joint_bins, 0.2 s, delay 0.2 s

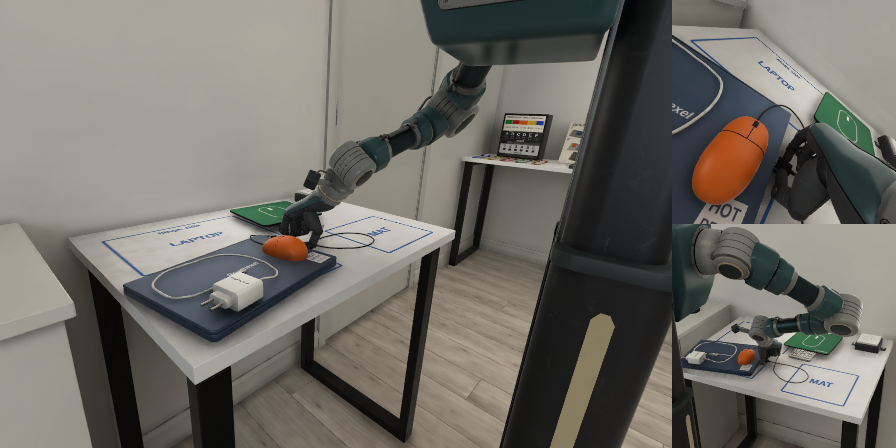R joints 38 49 -90 115 1 -63 91, 402 -97 751, 0 7 -100, 100 1 0, 3, tips 19 35 106, 19 61 107, 6 45 62, -10 43 56, -22 42 51. Torso joints 750. Base. Camera -39 430 1027, 53 -80 -30, -83 -56 5

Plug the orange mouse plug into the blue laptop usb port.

128 127 128 127 129 129 126 0 128 128 128 128 128 128 128 128 128 128 128 128 128 128 128 128 128 128 128
